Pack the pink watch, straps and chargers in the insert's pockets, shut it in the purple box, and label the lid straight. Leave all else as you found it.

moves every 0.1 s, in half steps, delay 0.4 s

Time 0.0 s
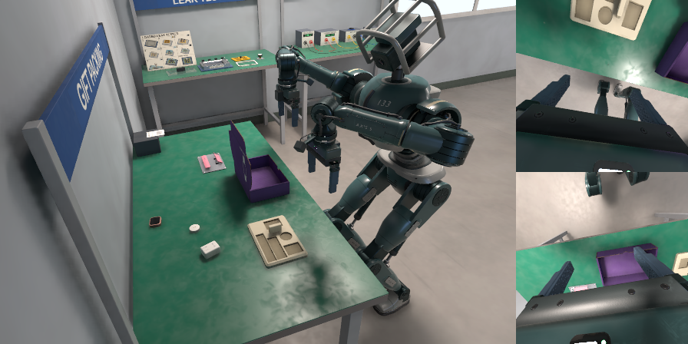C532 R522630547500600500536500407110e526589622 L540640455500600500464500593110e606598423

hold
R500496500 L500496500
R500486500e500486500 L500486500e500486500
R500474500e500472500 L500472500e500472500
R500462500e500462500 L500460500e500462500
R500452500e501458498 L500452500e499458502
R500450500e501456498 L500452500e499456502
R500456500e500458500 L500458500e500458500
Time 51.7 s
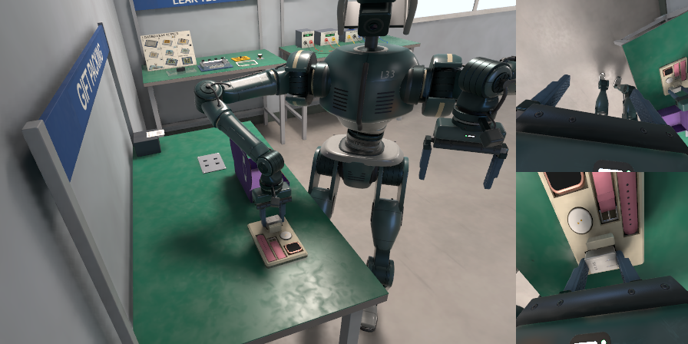C532 R503676453500600500405500468049e456588502 L598605396501600500407500536110e666562423

R500500500
hold
hold
hold
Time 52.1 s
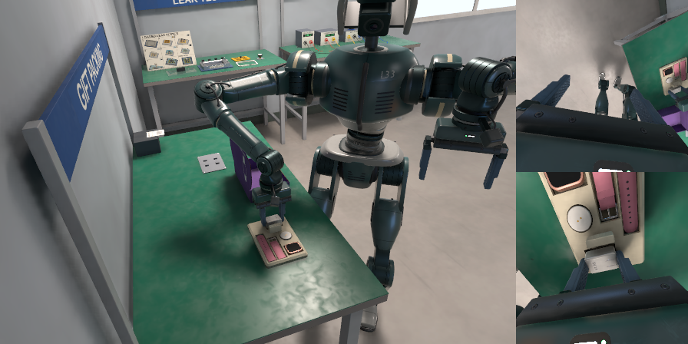C532 R502676454500600500405500468049e456588502 L598605396501600500407500536110e666562423

hold
R500470500
R506440505
R537434527e498464507
R572442548e505474490
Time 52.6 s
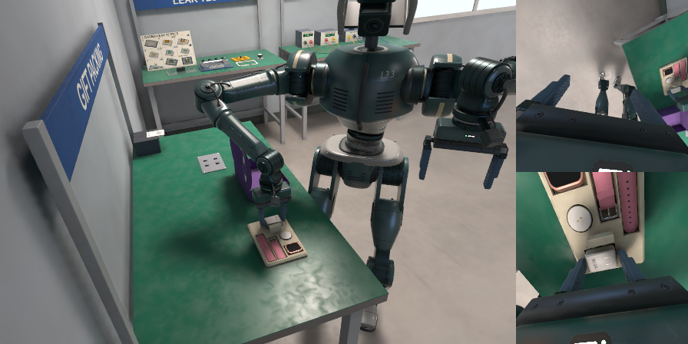C532 R502676454500600500405500468059e456588502 L598605396501600500407500536110e666562423

R594462535e517484458
R598482513
R574494504
R541496505
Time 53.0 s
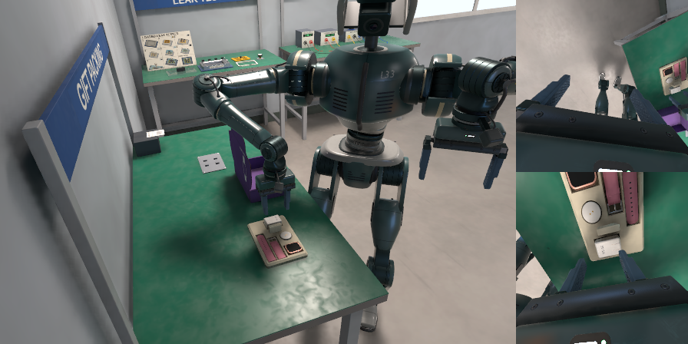C532 R508665458500600499405500468059e455583504 L598605396501600500407500536110e666562423

R516496504
hold
hold
hold
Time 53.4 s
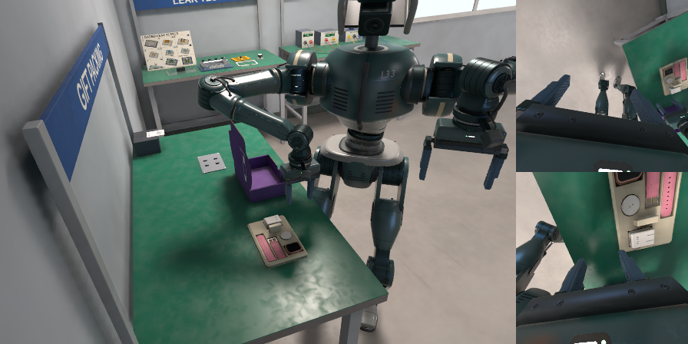C532 R525661461499600500405499468059e461581493 L598605396501600500407500536110e666562423

B500500499
B499499494
B497498485
B494496475
B492494464
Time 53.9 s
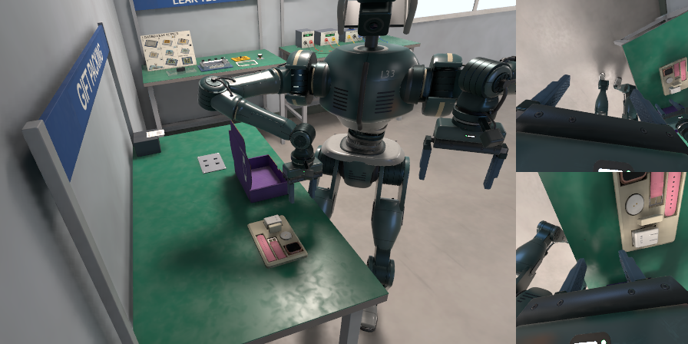C532 R526660461500600500405500468059e461581491 L598605396501600500407500537110e666562423

B490492454
B489491446
B487490438
B486489432
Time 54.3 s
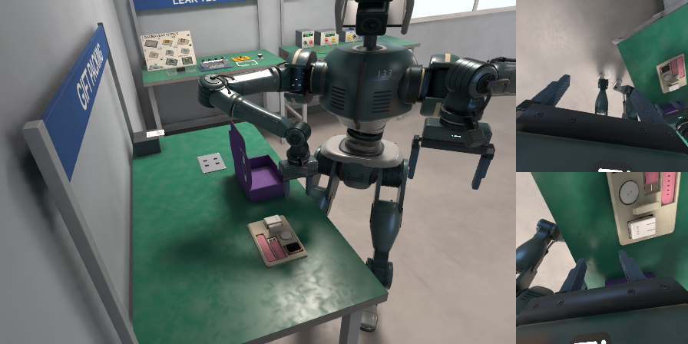C532 R522660467500600500404500473059e460581498 L590605397500600500409500542110e661562421

B485489427
B484488424
B483488421
B483488421
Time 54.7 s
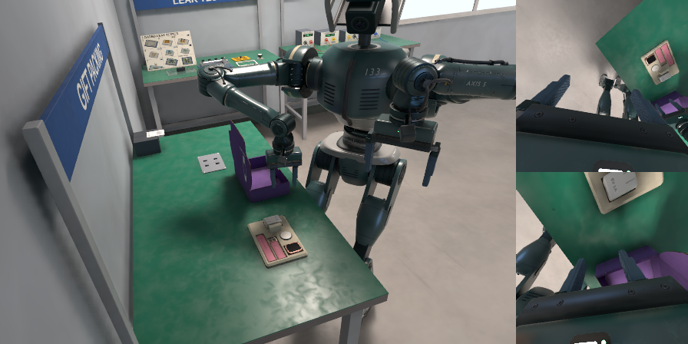C532 R512660485500600500400500490059e456581524 L567605405501600500418500557110e643562417

B483488422
B484488424
B485489427
B486490433
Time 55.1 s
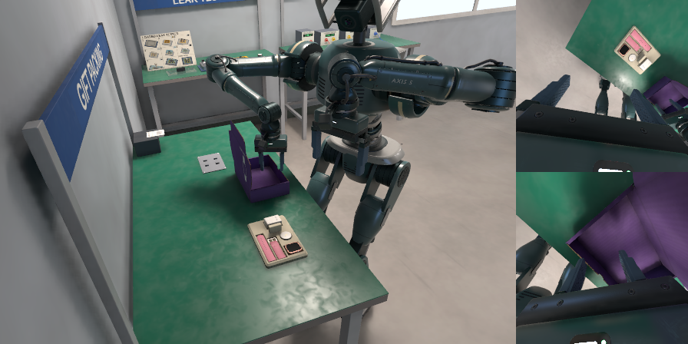C532 R503660512500600500401500514059e458581562 L538605421501600500433501574110e615562415

B487490440
B489491448
B491493455
B493495465
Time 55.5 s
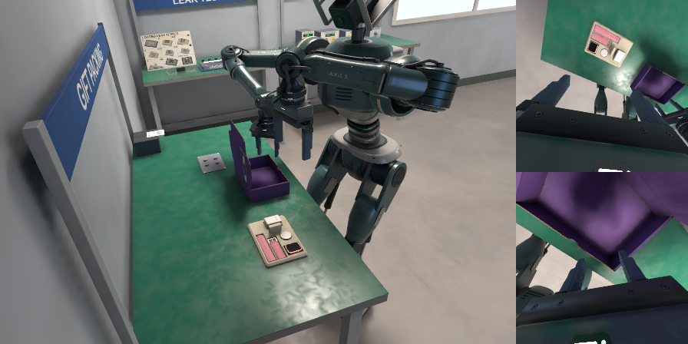C532 R501660539500600500407500536059e469581599 L514605443501600500452501587110e587562419

B495496475
B497497486
hold
hold
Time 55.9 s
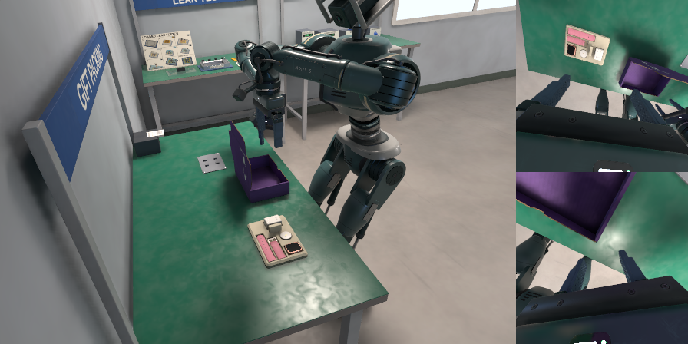C532 R503660557500600500413500549059e481581624 L502605460501600499465501594110e569562427

hold
hold
hold
L504538486500528500460
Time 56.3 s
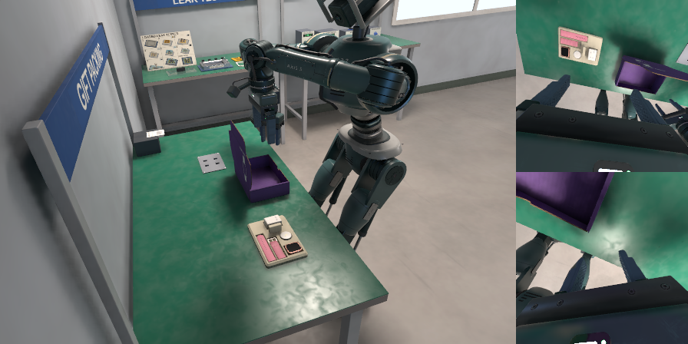C532 R504660562500600500415500553059e486581631 L499605465501600500469501595110e564562429

L506576472502558501460
L507592468502568501460
L506588470499568502467
L506588470499570502500e519534486
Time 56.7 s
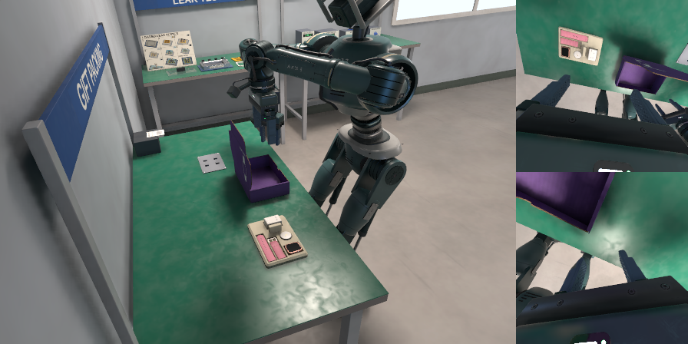C532 R504660561500600500415500552059e486581630 L499605464500600500471500596110e564562429

L507588468500570500500
L509590469500570500500
L509590469499568502500
L506588470499568502500
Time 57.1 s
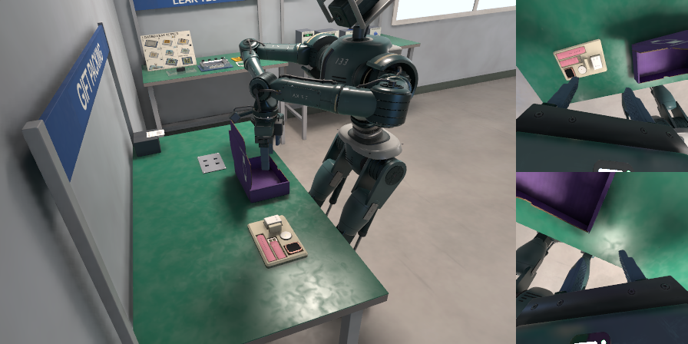C532 R504660561500600500415500552059e486581630 L501625457500600500521500598077e568572425

L506588470499568502500e506528496
L506582472497564501500e505520498
L507570475497556501500
L505548483500540500500
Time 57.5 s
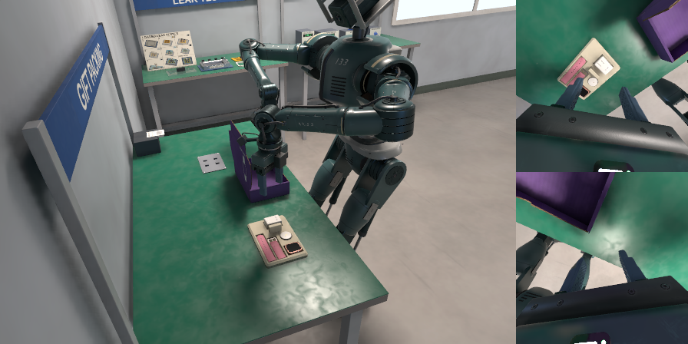C532 R504660561500600500415500552059e486581630 L503645451500600500567500574067e571580423

L502526490500522500500
hold
L500502500500502500500
hold
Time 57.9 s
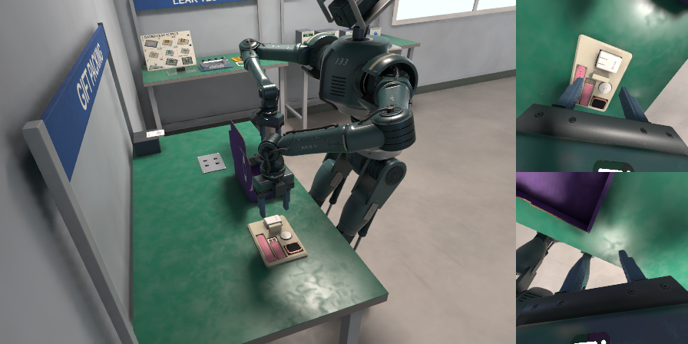C532 R504661561500600500415500552059e486581630 L504661445500600500592500538067e572585422

hold
L499524502500500500497
L498546504
L499546502500500500497
L500534500
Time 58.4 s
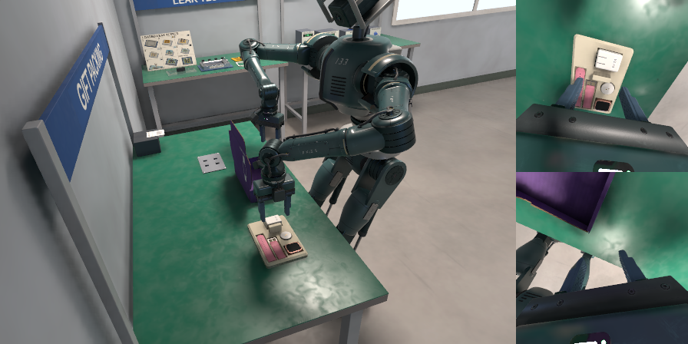C532 R504660561500600500415500552059e486581630 L504663444500600500595500532067e572587422

L500528500499500502497
L500524500
L500516500500500500497
L500506500
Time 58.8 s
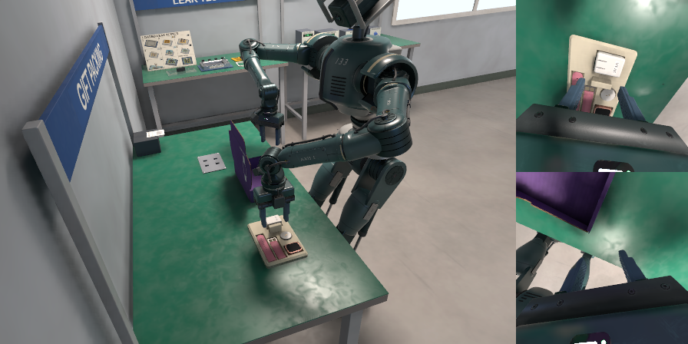C532 R504660561500600500415500552059e486581630 L504671445500600500595500532061e571589423

hold
L500498500500500500497
hold
L500500500500500500497
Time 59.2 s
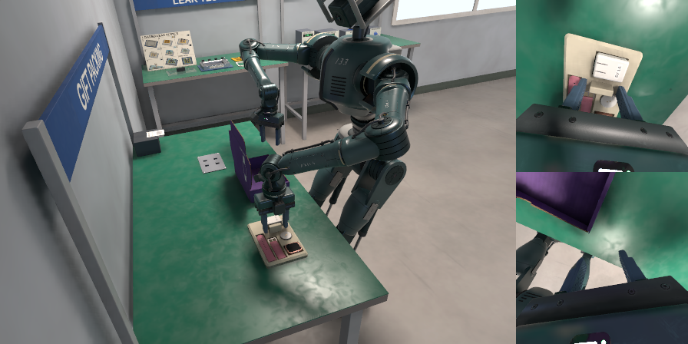C532 R504660561500600500415500552059e486581630 L504676445500600500595500532055e570592423

hold
L500500500500500500497
hold
L500500500500500500497
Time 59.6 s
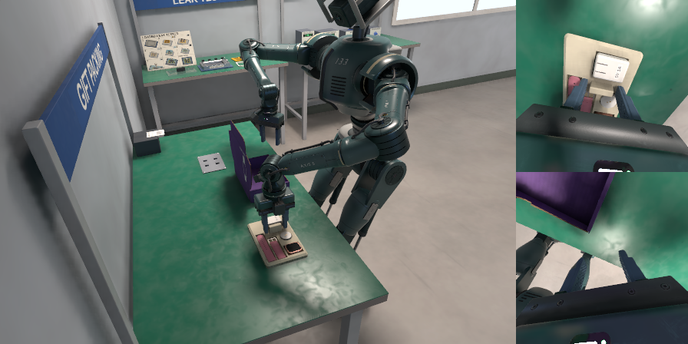C532 R504660561500600500415500552059e486581630 L504676445500600500595500532052e570592423

hold
L500500500500500500497
hold
L500500500500500500497
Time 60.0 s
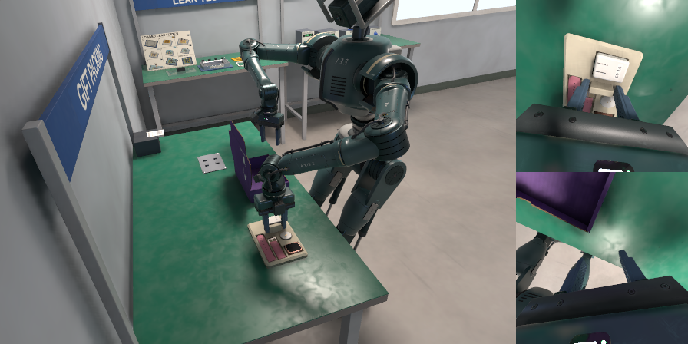C532 R504660561500600500415500552059e486581630 L504676445500600500595500532046e570592423

hold
L500500500500500500497
L500500500500500500497
hold
L500500500500500500497
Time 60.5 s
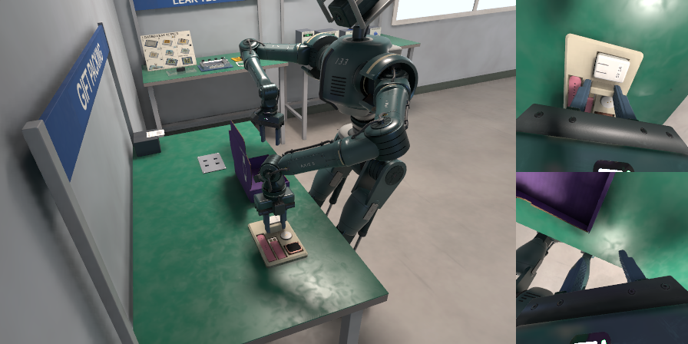C532 R504660561500600500415500552059e486581630 L504676445500600500595500532039e570592423

hold
R498498504 L500498500
R486486527 L500482500
R474472550 L504464506
R476474544 L523452538
R487486525 L543446571e521474492
R496494509 L543450593e503478499
R498498504 L531456605501500498500e481484505
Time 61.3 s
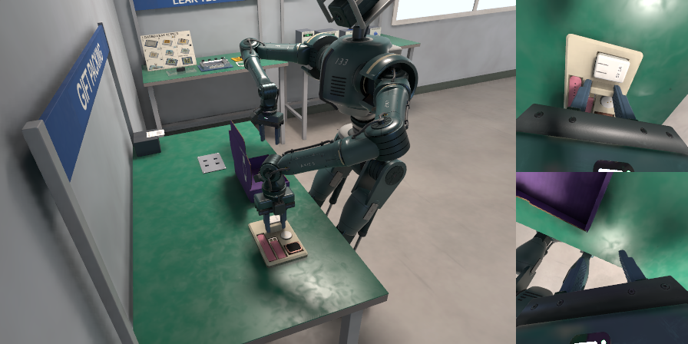C532 R503659564500600500415500552059e487581633 L504674444500600500595500532039e570591423

L512466612e452488516
L501472614e432492527
L490478613e418496538
L480484616e409496548
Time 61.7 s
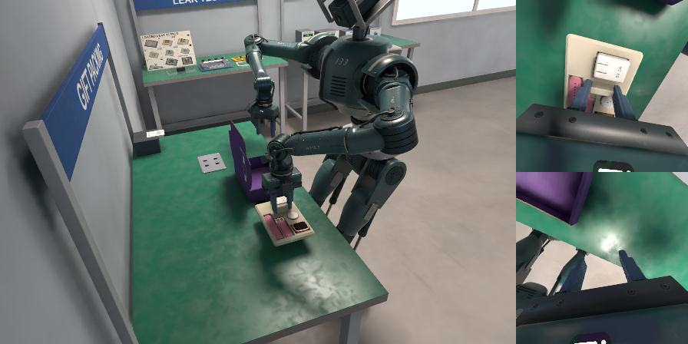C532 R499655570500600500415500552059e491579642 L511664457499600500595501532039e573587422

L471490612e407500558
L465492611e405502572
L461496610e410504581
L457496608e419504585
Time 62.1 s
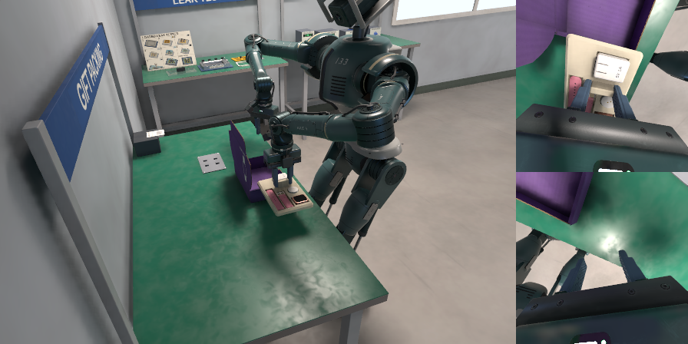C532 R499656570500600500415500552059e491579642 L511657482500600500595500532039e559585427

L454498606e426504590
L457500599500502500500
L473506562
L491512520499500502500
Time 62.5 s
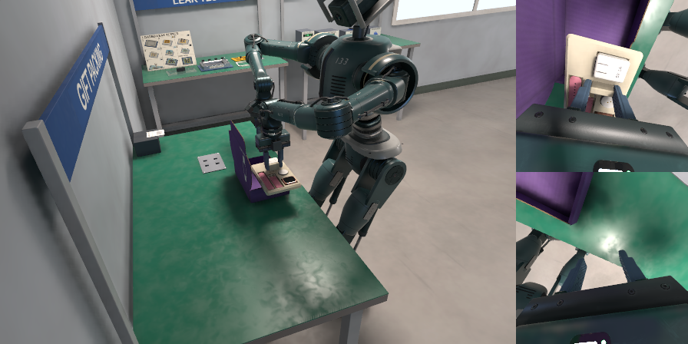C532 R499655570500600500415500552059e491579642 L504656506500600500595500532039e539585442

L499510497
hold
hold
hold
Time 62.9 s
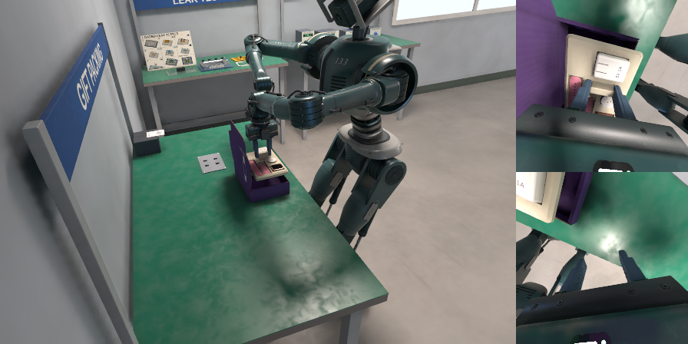C532 R499655570500600500415500552059e491579642 L496656526501600500595499531039e527586460

hold
hold
hold
L485508495
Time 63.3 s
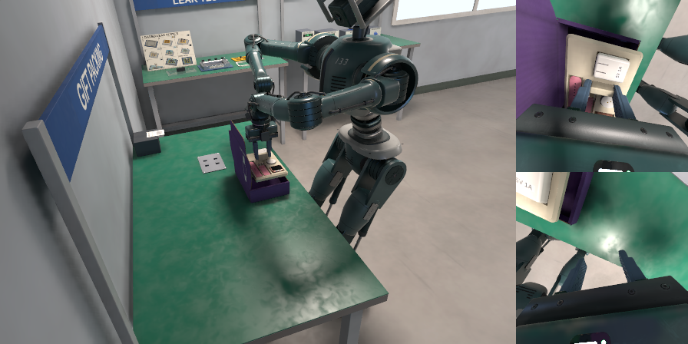C532 R499655570500600500415500552059e491579642 L496657526500600500595500532039e527587460

L471520492
L478538495
L494552499
L500558500
L500556500
L500544500
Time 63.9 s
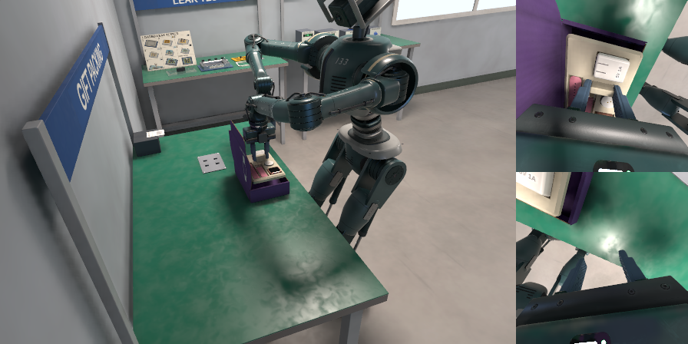C532 R499655570500600500415500552059e491579642 L492659525500600500595500532039e526588460

L500526500500500500513
L500510500
hold
hold
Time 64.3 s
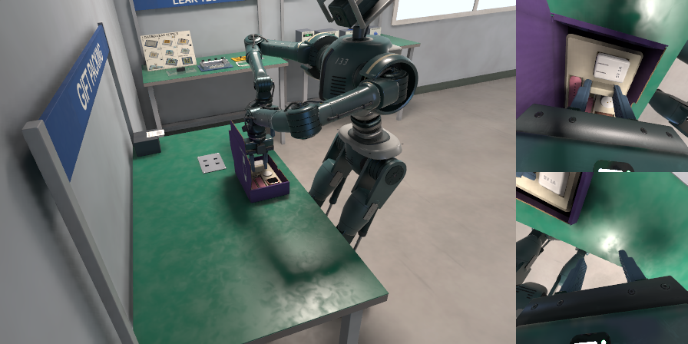C532 R499655570500600500415500552059e491579642 L492672525500600500595500532039e526595462

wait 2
R477480483500482500465 L500462500e497470497
R452462464500466500500 L502424494500500500473
R442454457500460500500 L514408469
R442454457500458500500 L528412440
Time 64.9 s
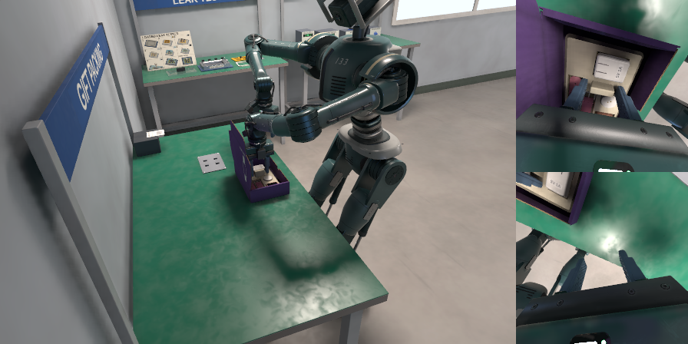C532 R499655570500600500415500552059e491579642 L492675525500600500595500532052e526598463

R442452457500458500500 L531416424
R443452456500458500500 L528422416
R444454458500458500500e490478458 L521428411
R442454457500458500500 L511430404
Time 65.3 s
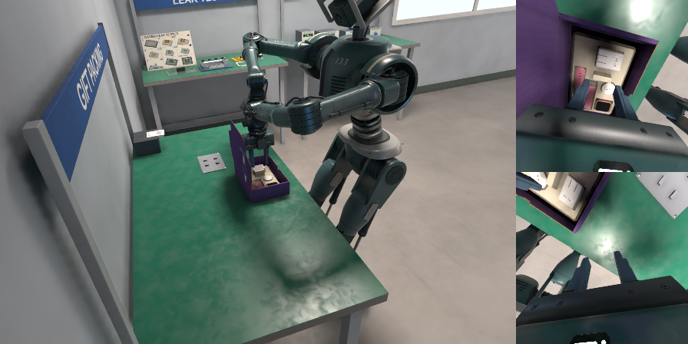C532 R491649564500600500406500534039e489575637 L493662522500600500595500532039e528589458

R442454457500460500500 L491434405e558466451
R445458461500460500500 L467436409
R452468466499464502500 L439442424500498500500
R464480473499474502500 L425454441
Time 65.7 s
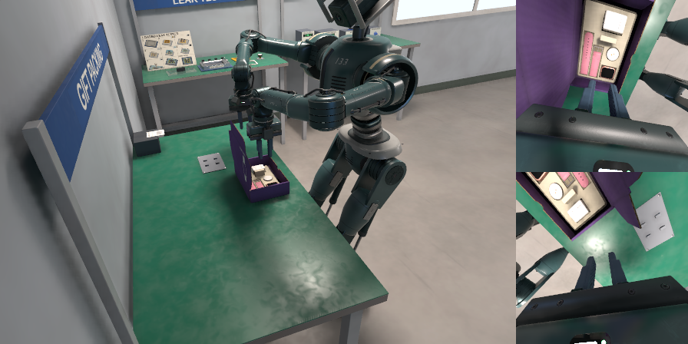C532 R479639555500600500400500503024e486571629 L498645505499600500595501532025e540580442

R480498487500486500500 L446484468
R493512497 L481512489
L498516499
L502506501
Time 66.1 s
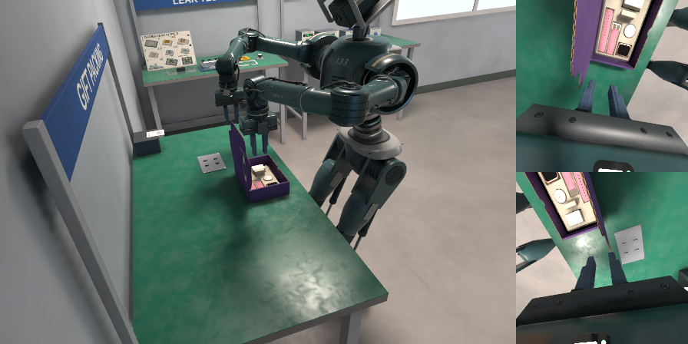C532 R467629546500600500403500474024e485569619 L492631485500600500595500532025e548574435

R500500500
hold
hold
R499514497 L497520501501500498500
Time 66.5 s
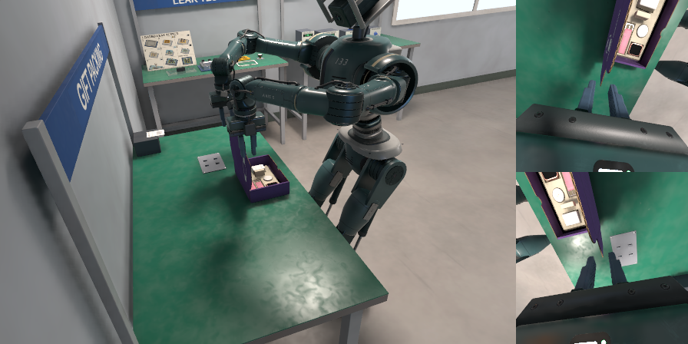C532 R464630544500600500405500468024e484570617 L485630481500600500595500532025e546575437

R500530496501500498491 L497538501501502498491
R500542496 L497548501501502498500e495514502
R501544498501500498489 L498544499500500500484
R502528501 L500528500
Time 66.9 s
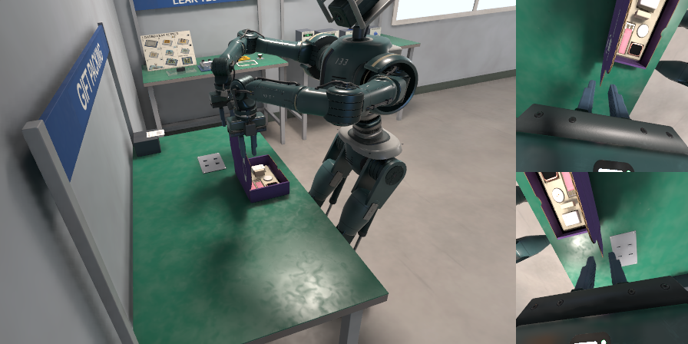C532 R464630544500600500405500468024e484570617 L485630481500600500595500532025e546575437

R500510500500506500500 L502510501500494500500
R502500501499534502500 L502500501500468500500
R506500502499562502500 L506500502500438500500
R512498503500576500500e503486503 L511500505500424500500
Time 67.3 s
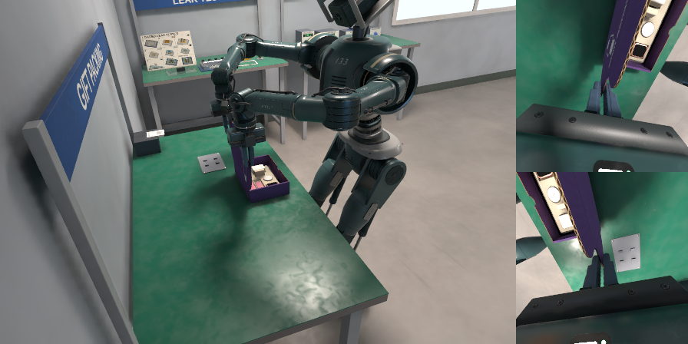C532 R464639544502600501405502468007e483573615 L485640481501600500595499532007e545578437

R517498501502578501500 L516500509500422500500
R520498498502578501500 L516500513501422498500e503492499
R521500496500578500500 L514500517501422498500e499488502
R520500494500578500500 L512498518498422499500
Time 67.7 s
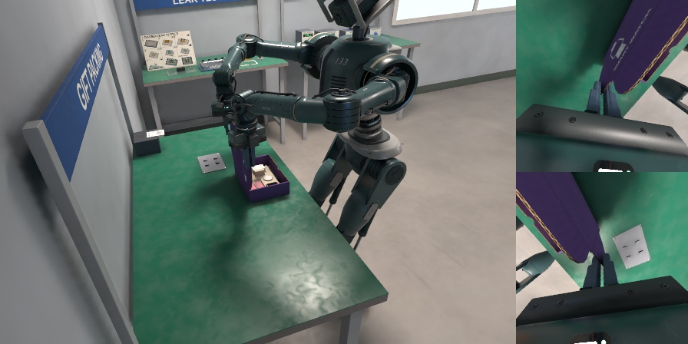C532 R465639544501600500400501499007e483574616 L486641482501600500581499559007e545579437

R520498489500578500500 L511500520500422500500
R517498486500578500500 L506500520500422500500
R513498484500578500500 L504500521501422498500
R512500483500576500500 L501500522501422498500e489494510
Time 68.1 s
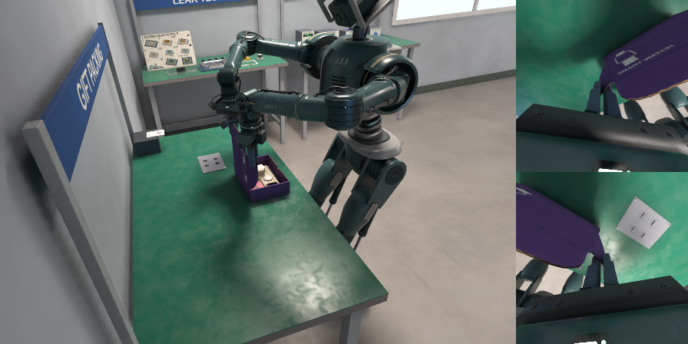C532 R469639544501600500416501554007e484571616 L489640484501600500535499594007e546578437

R510500482502576501500 L498500521500422500500e488490512
R508498482502578501500e501486477 L494500519500424500500e488492512
R506498481500578500500e501484477 L492500518500422500500e487494514
R501500478500578500500 L489500519500422500500
